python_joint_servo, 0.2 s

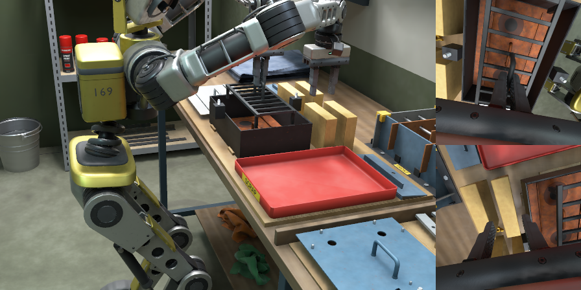R joints 126 28 -119 82 -58 86 133, 494 -160 169, 0 0 -100, -100 -1 0, 44. L joints 126 2 -101 89 -53 83 -8, 350 -70 177, 0 0 -100, -100 -1 0, 7. Torso joints 334. Base. Camera -150 -1295 601, 27 86 -43, 96 -29 2
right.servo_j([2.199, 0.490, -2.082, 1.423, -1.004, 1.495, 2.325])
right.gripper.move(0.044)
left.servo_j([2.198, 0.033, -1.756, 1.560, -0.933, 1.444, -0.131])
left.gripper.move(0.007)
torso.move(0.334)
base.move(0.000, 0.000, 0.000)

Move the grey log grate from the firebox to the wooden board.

right.servo_j([2.199, 0.489, -2.082, 1.422, -1.004, 1.495, 2.325])
left.servo_j([2.241, 0.076, -1.710, 1.493, -0.896, 1.552, -0.193])
left.gripper.move(0.000)
